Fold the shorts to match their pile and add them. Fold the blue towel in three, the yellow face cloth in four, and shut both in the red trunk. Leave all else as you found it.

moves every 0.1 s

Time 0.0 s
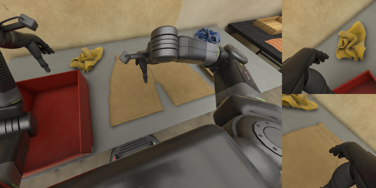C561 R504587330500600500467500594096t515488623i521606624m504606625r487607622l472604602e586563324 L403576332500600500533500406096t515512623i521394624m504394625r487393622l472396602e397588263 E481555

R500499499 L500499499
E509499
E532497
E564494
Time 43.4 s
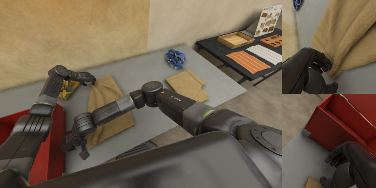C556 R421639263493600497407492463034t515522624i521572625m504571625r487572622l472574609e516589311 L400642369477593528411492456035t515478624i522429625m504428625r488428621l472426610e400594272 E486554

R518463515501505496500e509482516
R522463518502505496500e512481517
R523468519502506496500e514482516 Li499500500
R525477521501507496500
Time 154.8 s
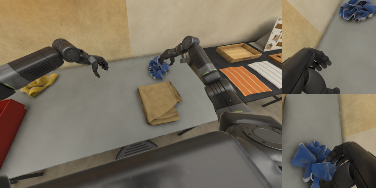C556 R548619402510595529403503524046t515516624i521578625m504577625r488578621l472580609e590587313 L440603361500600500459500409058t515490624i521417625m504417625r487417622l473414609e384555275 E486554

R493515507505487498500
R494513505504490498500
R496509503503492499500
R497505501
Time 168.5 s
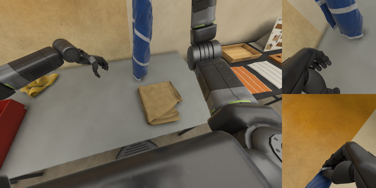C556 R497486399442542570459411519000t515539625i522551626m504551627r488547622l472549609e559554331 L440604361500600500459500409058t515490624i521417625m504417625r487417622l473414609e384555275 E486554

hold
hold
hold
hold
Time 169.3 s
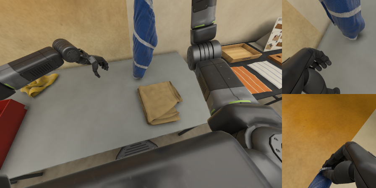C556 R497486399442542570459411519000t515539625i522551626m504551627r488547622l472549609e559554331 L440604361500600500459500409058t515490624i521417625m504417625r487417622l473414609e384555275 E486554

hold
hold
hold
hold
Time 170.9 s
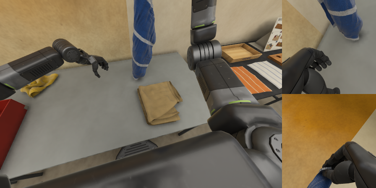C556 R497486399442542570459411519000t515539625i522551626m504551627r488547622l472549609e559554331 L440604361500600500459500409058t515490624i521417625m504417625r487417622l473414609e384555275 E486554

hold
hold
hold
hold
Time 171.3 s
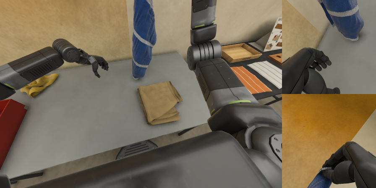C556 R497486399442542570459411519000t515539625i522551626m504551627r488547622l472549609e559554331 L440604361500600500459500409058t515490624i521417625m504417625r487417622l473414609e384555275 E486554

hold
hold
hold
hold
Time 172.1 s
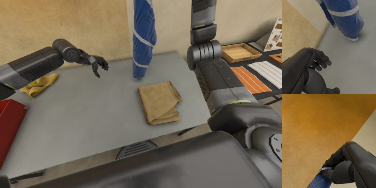C556 R497486399442542570459411519000t515539625i522551626m504551627r488547622l472549609e559554331 L440604361500600500459500409058t515490624i521417625m504417625r487417622l473414609e384555275 E486554

hold
hold
hold
hold
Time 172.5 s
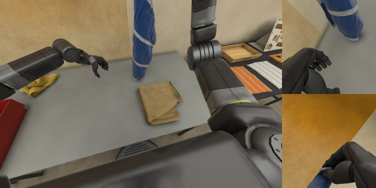C556 R497486399442542570459411519000t515539625i522551626m504551627r488547622l472549609e559554331 L440604361500600500459500409058t515490624i521417625m504417625r487417622l473414609e384555275 E486554

hold
hold
hold
hold
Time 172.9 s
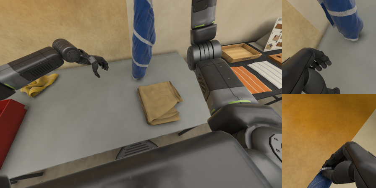C556 R497486399442542570459411519000t515539625i522551626m504551627r488547622l472549609e559554331 L440604361500600500459500409058t515490624i521417625m504417625r487417622l473414609e384555275 E486554

hold
hold
hold
hold
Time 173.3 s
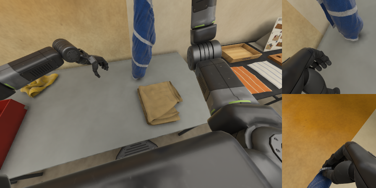C556 R497486399442542570459411519000t515539625i522551626m504551627r488547622l472549609e559554331 L440604361500600500459500409058t515490624i521417625m504417625r487417622l473414609e384555275 E486554

hold
hold
hold
hold
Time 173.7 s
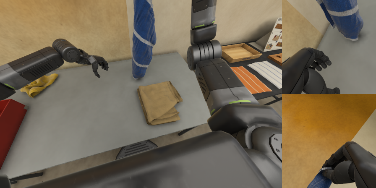C556 R497486399442542570459411519000t515539625i522551626m504551627r488547622l472549609e559554331 L440604361500600500459500409058t515490624i521417625m504417625r487417622l473414609e384555275 E486554

hold
hold
hold
hold
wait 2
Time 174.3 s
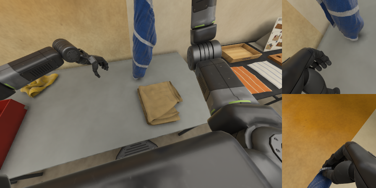C556 R497486399442542570459411519000t515539625i522551626m504551627r488547622l472549609e559554331 L440604361500600500459500409058t515490624i521417625m504417625r487417622l473414609e384555275 E486554

B500502500
B499509500
B498519500
R495498497500500500500 B496530500
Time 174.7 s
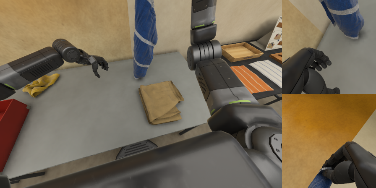C556 R497487399441542569459411519000t515539625i522551626m504551627r488547622l472549609e559554331 L439603361499600500459500409058t515490624i521417625m504417625r487417622l473414609e384555275 E486554

B495540500
B495548500
B494554499
R501499499 B493559499
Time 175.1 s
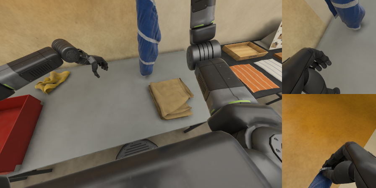C556 R496486399441542569459411519000t515539625i522551626m504551627r488547622l472549609e559554331 L440604361500600500459500409058t515490624i521417625m504417625r487417622l473414609e384555274 E486554

B493562499
B494562500
B493562500
B493558499
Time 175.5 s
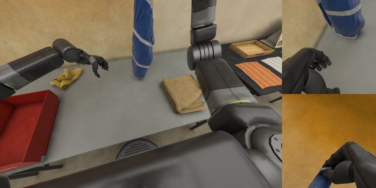C556 R497486399441542569459411519000t515539625i522551626m504551627r488547622l472549609e563554332 L440604361500600500459500409058t515490624i521417625m504417625r487417622l473414609e388555276 E486554

B494554499
B495548500
B496539500
B496530500
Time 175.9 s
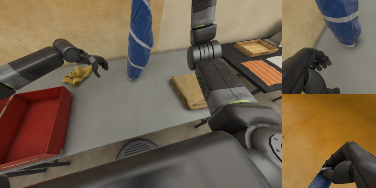C556 R497486399442542570459411519000t515539625i522551626m504551627r488547622l472549609e562554332 L441604361501600500459500409058t515490624i521417625m504417625r487417622l473414609e387555276 E486554

B497520500
B499509500
hold
hold
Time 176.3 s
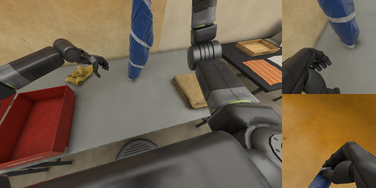C556 R498486399441542570459411519000t515539625i522551626m504551627r488547622l472549609e560554331 L441604361500600500459500409058t515490624i521417625m504417625r487417622l473414609e385555275 E486554

hold
hold
hold
hold
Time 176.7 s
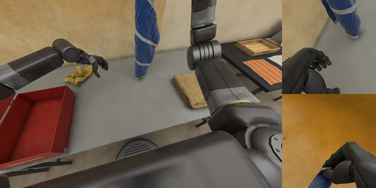C556 R497486399441542569459411519000t515539625i522551626m504551627r488547622l472549609e559554331 L440604361500600500459500409058t515490624i521417625m504417625r487417622l473414609e384555275 E486554

hold
hold
hold
hold
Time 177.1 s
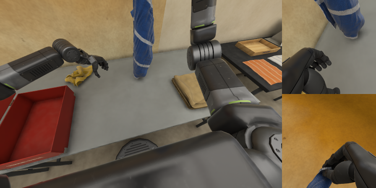C556 R497486399441542569459411519000t515539625i522551626m504551627r488547622l472549609e559554331 L440604361500600500459500409058t515490624i521417625m504417625r487417622l473414609e384555275 E486554

hold
R499497497500503500500
R499496495500506500500
R498495493499508501500
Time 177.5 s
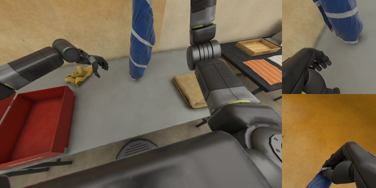C556 R497486398445542572460411522000t515539625i522551626m504551627r488547622l472549609e559554331 L440604361500600500459500409058t515490624i521417625m504417625r487417622l473414609e384555275 E486554

R497495493499510501500
R497495494499511501500
R497494493499511501500
R497494493499512501500
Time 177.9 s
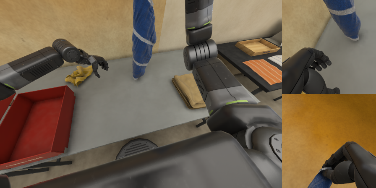C556 R496484396456543579466411529000t515539625i522551626m504551627r488547622l472549609e556554331 L440604361500600500459500409058t515490624i521417625m504417625r487417622l473414609e384555275 E486554

R498494493500512501500
R498495493500511501500
R498495493499511501500
R498494494499511500500
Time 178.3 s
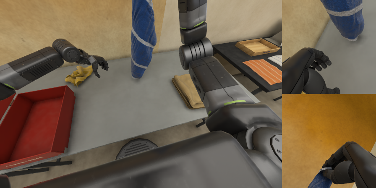C556 R495482395470543585472411535000t514539625i522551626m504551627r488547622l472549609e551553331 L440604361500600500459500409058t515490624i521417625m504417625r487417622l473414609e384555275 E486554

R498494494499512500500
R499496494499512501500e494490500
R498496493499511501500e500488500
R500495494499511501500e498486500
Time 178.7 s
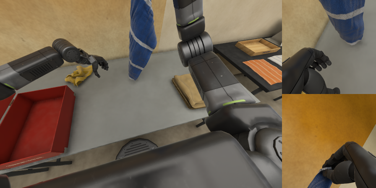C556 R495481393484544588480411541000t514539625i522551626m504551627r488547622l472549609e549549331 L440603361500600500459500409058t515490624i521417625m504417625r487417622l473414609e385555275 E486554

R499495494499511501500e496486499
R499496494499511501500e498485499
R499495494499512501500m501484491e502482498
R500498495499512500500e501483498
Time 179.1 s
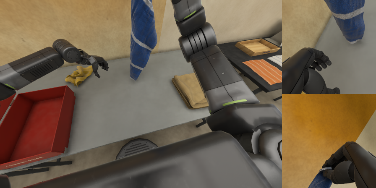C556 R495480391496545589487411544000t514539625i522551626m504551627r488547622l472549609e548543331 L440604361500600500459500409058t515490624i521417625m504417625r487417622l473414609e384555275 E486554

R500495494499511501500e494483498 Le500498500
R500498495498511501500
R500497495499511501500
R500495494500511501500
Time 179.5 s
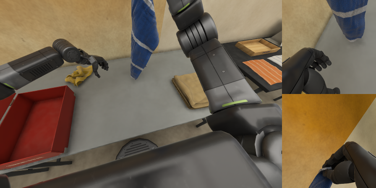C556 R495479389511546588497412547000t514539625i522551626m504551627r488547622l472549609e544537330 L440604361500600500459500409058t515490624i521417625m504417625r487417622l473414609e385554275 E486554

R500497494500512501500
R501497495499512501500
R501497495499511501500
R501497495500511502500
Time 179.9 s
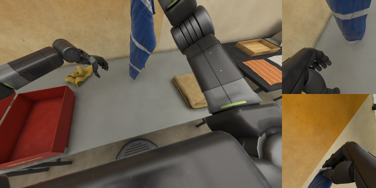C556 R495478388524547585505412548000t514539625i522551626m504551627r488547622l472549609e538533328 L440604361500600500459500409058t515490624i521417625m504417625r487417622l473414609e385554275 E486554

R501497495500511502500
R501497495500511501500
R501497495500511501500
R501498495500512502500
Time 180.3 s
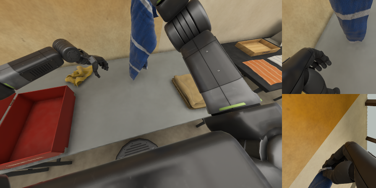C556 R496478386536548580514412546000t514539625i522551626m504551627r488547622l472549609e533529326 L440604361500600500459500409058t515490624i521417625m504417625r487417622l473414609e385554275 E486554

R501497495500512502500
R501497495500511501500e490485492
R501497495500511501500e492481491
R503497495500511502500e492481490
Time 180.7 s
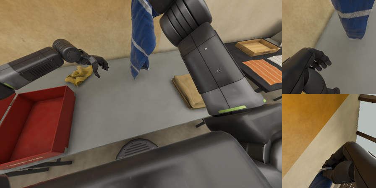C556 R496477384549549572525413542000t514539625i522551626m504551627r488547622l472549609e528523322 L440604361500600500459500409058t515490624i521417625m504417625r487417622l473414609e385554275 E486554

R502498495499511502500e489483488
R502498495499511502500e487483487
R502497495500511502500e486484486
R502498495500511502500e484486485
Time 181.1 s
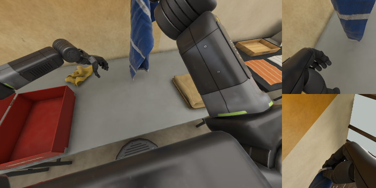C556 R497477382558551564533414539000t514539625i522551626m504551627r488547622l472549609e523516317 L440604361500600500459500409058t515490624i521417625m504417625r487417622l473414609e385554275 E486554

R502498496500511502500e480486482
R502498496500510501500e478489482
R502498495500509501500e478493482
R502499496500507501500e479494484
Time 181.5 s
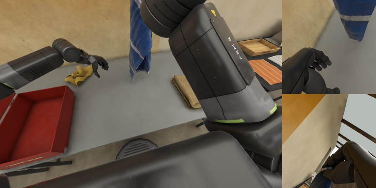C556 R497476380566552554540415533000t514539625i522551626m504551627r488547622l472549609e515511310 L440603361500600500459500409058t515490624i521417625m504417625r487417622l473414609e385554275 E486554

R503498497500505501500
R503499498500503501500
hold
R502499498
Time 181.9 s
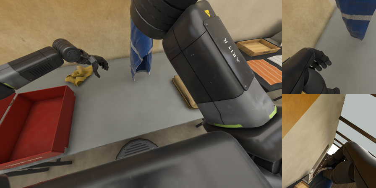C556 R497476380568553551542415532000t514539625i522551626m504551627r488547622l472549609e510510306 L440604361500600500459500409058t515490624i521417625m504417625r487417622l473414609e385554275 E486554

hold
hold
E500499
E506485
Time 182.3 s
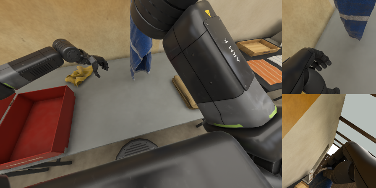C556 R497476380568553551542415532000t514539625i522551626m504551627r488547622l472549609e510510306 L440604361500600500459500409058t515490624i521417625m504417625r487417622l473414609e385554275 E486554

E518459
E532429
E540411
E538414
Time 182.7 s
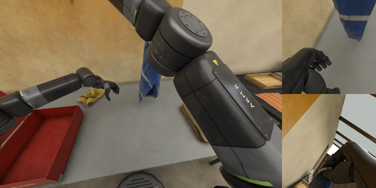C540 R516482376574553542546415526000t514539625i522551626m504551627r488547622l472549609e520515301 L457609364500600500448500415058t515490624i521417625m504417625r487417622l473414609e391560286 E493538

E527438
hold
hold
hold
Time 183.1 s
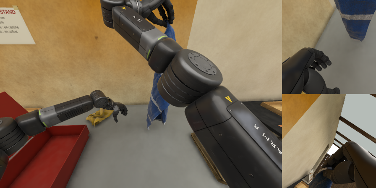C530 R526485373576553537548415523000t514539625i522551626m504551627r488547622l472549609e525519298 L467613366500600500442500419058t515490624i521417625m504417625r487417622l473414609e396563292 E497529

hold
hold
hold
hold
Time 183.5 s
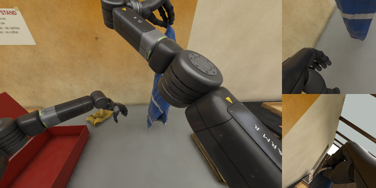C530 R527485373577553537548415523000t514539625i522551626m504551627r488547622l472549609e525519298 L467613366500600500442500419058t515490624i521417625m504417625r487417622l473414609e396563292 E497529

hold
hold
hold
hold
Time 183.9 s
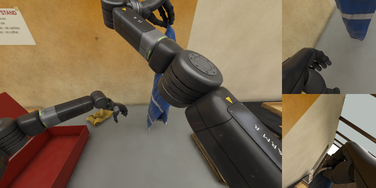C530 R527485373577553537548415523000t514539625i522551626m504551627r488547622l472549609e525519298 L467613366500600500442500419058t515490624i521417625m504417625r487417622l473414609e396563292 E497529

hold
hold
hold
hold
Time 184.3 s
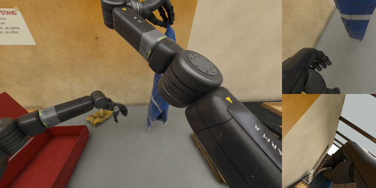C530 R527485373577553537548415523000t514539625i522551626m504551627r488547622l472549609e525519298 L467613366500600500442500419058t515490624i521417625m504417625r487417622l473414609e396563292 E497529

hold
hold
hold
hold
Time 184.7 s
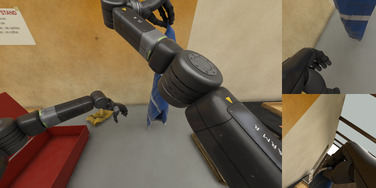C530 R527485373577553537548415523000t514539625i522551626m504551627r488547622l472549609e525519298 L467613366500600500442500419058t515490624i521417625m504417625r487417622l473414609e396563292 E497529

hold
hold
hold
hold
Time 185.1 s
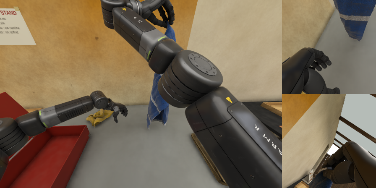C530 R527485373577553537548415523000t514539625i522551626m504551627r488547622l472549609e525519298 L467613366500600500442500419058t515490624i521417625m504417625r487417622l473414609e396563292 E497529

hold
hold
hold
hold
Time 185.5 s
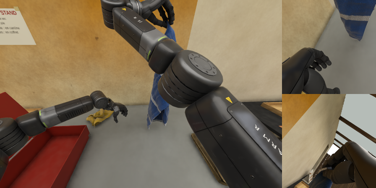C530 R527485373577553537548415523000t514539625i522551626m504551627r488547622l472549609e525519298 L467613366500600500442500419058t515490624i521417625m504417625r487417622l473414609e396563292 E497529

hold
hold
hold
hold
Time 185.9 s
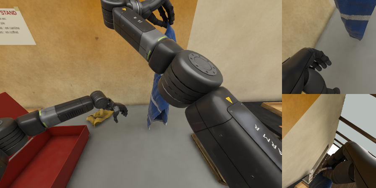C530 R527485373577553537548415523000t514539625i522551626m504551627r488547622l472549609e525519298 L467613366500600500442500419058t515490624i521417625m504417625r487417622l473414609e396563292 E497529

hold
L502495497500498497500t500501500i500499500m500499500r500499500l500499500
L503491495500496493500t500506500i500493500m500494500r500493500l500494499
L503488494500494489500t500510500i500489500m500490500r500489500l500491498
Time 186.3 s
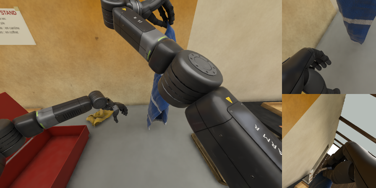C530 R527485373577553537548415523000t514539625i522551626m504551627r488547622l472549609e525519298 L468610365507600500445504417065t515493624i521413625m504413625r487413622l472410609e394564291 E497529

L503486492499493487500
L504485492499492486500i500496500
L505485492499492486500
L506486492500492486500
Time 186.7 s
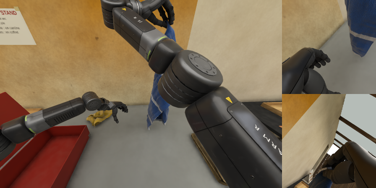C530 R527485373577553537548415523000t514539625i522551626m504551627r488547622l472549609e525519298 L470604362527596501457513411078t515500624i521407625m504407625r487406622l473406608e389565287 E497529

L505486492500492486500
L505485491499492486500
L505485491499493486500
L505486492499493486500
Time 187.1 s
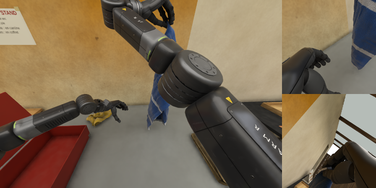C530 R527485373577553537548415523000t514539625i522551626m504551627r488547622l472549609e525519298 L472599359546589505471520407078t515500624i521407625m504407625r487406622l473406608e385568282 E497529

L505486492500492486500
L505486491500492485500
L505486491499492486500
L505487491499492486500
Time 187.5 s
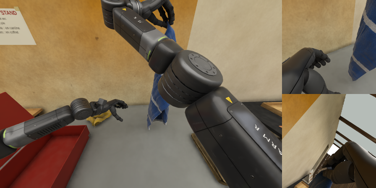C530 R527485373577553537548415523000t514539625i522551626m504551627r488547622l472549609e525519298 L474593357560579510485524404078t515500624i521407625m504407625r487406622l473406608e382571278 E497529

L506487491500493486500
L506487491500493486500
L506486492499492486500
L506486492499492486500
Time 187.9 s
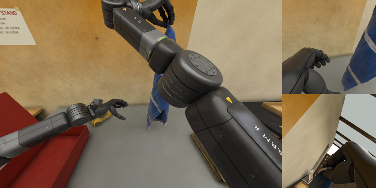C530 R527485373577553537548415523000t514539625i522551626m504551627r488547622l472549609e525519298 L477587353575564518502524403078t515500624i521407625m504407625r487406622l473406608e380576274 E497529

L506487491499492486500
L506487491499492485500
L507487491500492485500e502518494
L507486491500492486500e504518496
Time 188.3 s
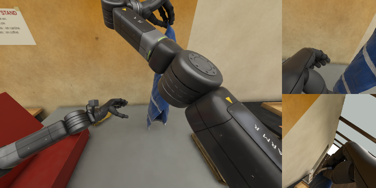C530 R527485373577553537548415523000t514539625i522551626m504551627r488547622l472549609e525519298 L480581350584547527519522404078t515500624i521407625m504407625r487406622l473406608e381583271 E497529

L507486491499493486500
L507487491499493486500
L507487491500492486500
L508487491500492486500
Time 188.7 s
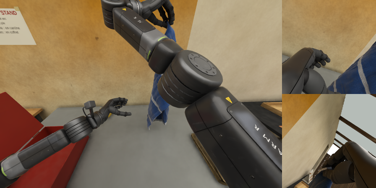C530 R527485373577553537548415523000t514539625i522551626m504551627r488547622l472549609e525519298 L482575347588529536533516407078t515500624i521407625m504407625r487406622l473406608e384593270 E497529

L508487491499492486500
L507487491499492486500
L507487491500492486500
L507488492500493487500
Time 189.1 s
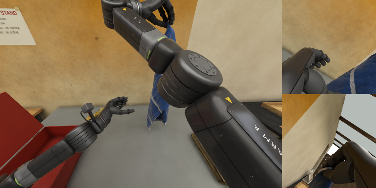C530 R527485373577553537548415523000t514539625i522551626m504551627r488547622l472549609e525519298 L485569344588511546546507411078t515500624i521407625m504407625r487406622l473406608e392604271 E497529

L507489492500494488500e519518502
L506491493500495490500e516514502
L505493495500496493500e514511502
L503496497500498496500e509507501
